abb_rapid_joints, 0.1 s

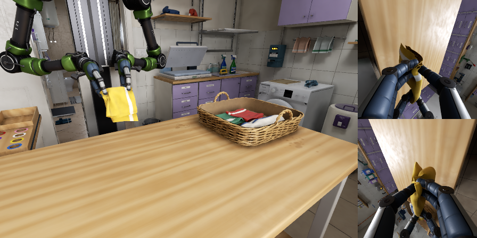R joints -52 -37 134 -73 -45 -97, 371 -60 1084, 66 22 -72, -74 3 -67, 0, tips 0 -8 146, 12 6 147, -12 7 148. L joints -59 -32 133 -73 -57 -105, 371 43 1090, 67 -11 -74, 74 -2 67, 0, tips 0 8 146, 12 -6 148, -12 -7 148. Torso joints 773. Base. Camera 1187 -195 1263, -79 49 -36, 53 85 0
T_ROB_R: MoveAbsJ [-51.6,-37.4,134.4,-72.9,-45.2,-96.7], vmax, fine, tool0;
T_ROB_R: g_MoveTo 0.0;
T_ROB_R: Set_thumb [0.0,-8.3,146.4];
T_ROB_R: Set_index [11.5,6.4,147.2];
T_ROB_R: Set_middle [-11.5,6.5,148.1];
T_ROB_L: MoveAbsJ [-59.5,-31.9,133.4,-72.8,-56.9,-105.2], vmax, fine, tool0;
T_ROB_L: g_MoveTo 0.0;
T_ROB_L: Set_thumb [0.0,7.6,146.1];
T_ROB_L: Set_index [11.5,-6.4,148.0];
T_ROB_L: Set_middle [-11.5,-6.8,147.5];
Set_torso [772.7];
Set_base [0.0,0.0,0.0];

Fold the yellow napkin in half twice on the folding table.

T_ROB_R: MoveAbsJ [-63.0,-41.0,133.8,-79.8,-55.2,-87.1], vmax, fine, tool0;
T_ROB_R: Set_thumb [0.0,10.1,137.2];
T_ROB_R: Set_index [11.5,-6.9,141.1];
T_ROB_R: Set_middle [-11.5,-10.0,140.3];
T_ROB_L: MoveAbsJ [-70.2,-34.2,133.0,-77.4,-66.7,-100.4], vmax, fine, tool0;
T_ROB_L: Set_thumb [0.0,-10.2,137.4];
T_ROB_L: Set_index [11.5,9.1,141.0];
T_ROB_L: Set_middle [-11.5,8.2,140.7];
Set_base [-0.2,0.0,0.0];
